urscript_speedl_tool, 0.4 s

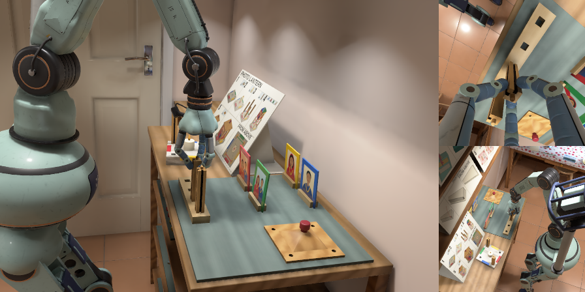R -32 402 925, 0 100 0, 97 0 26, 17, tips 0 -15 146, 16 7 146, -15 7 147. Base. Camera 533, 2 35 94, 100 -6 0

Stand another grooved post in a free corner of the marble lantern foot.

speedl(in_tool([0.002, 0.000, -0.026, 0.00, 0.00, 0.00]), a=5)
rq_move(252)
set_thumb([0.000, 0.000, 0.000])
set_index([0.000, 0.000, 0.000])
set_middle([0.000, 0.000, 0.000])
set_base([0.000, 0.000, 0.000])
